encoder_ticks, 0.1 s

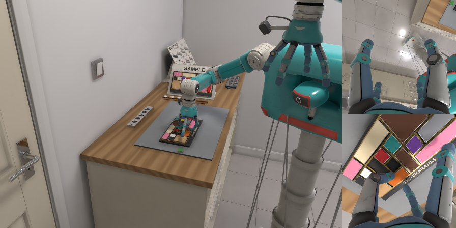R joints -18 59 8 123 -121 96 80, 252 -484 52, 0 -1 -100, -48 88 -1, 27, tips 0 -20 123, 95 0 110, 0 20 123, -96 0 109. L joints 123 29 -80 52 -60 109 -37, 481 58 501, 0 0 -100, 0 -100 0, 126, tips 0 73 123, 73 0 123, 0 -73 123, -73 0 123. Torso joints 547. Base. Camera 1136 318 695, -62 -65 -43, -73 69 2
1843,2715,2140,3445,670,3144,2958,27,0,-20,123,95,0,110,0,20,123,-96,0,109,3447,2379,1137,2635,1361,3284,1625,126,0,73,123,73,0,123,0,-73,123,-73,0,123,547,0,0,2048

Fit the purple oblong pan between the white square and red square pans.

1774,2730,2202,3453,697,3125,2906,31,0,-22,123,96,0,109,0,22,123,-96,0,109,3447,2379,1137,2636,1361,3283,1626,126,0,73,123,73,0,123,0,-73,123,-73,0,123,547,0,0,2048
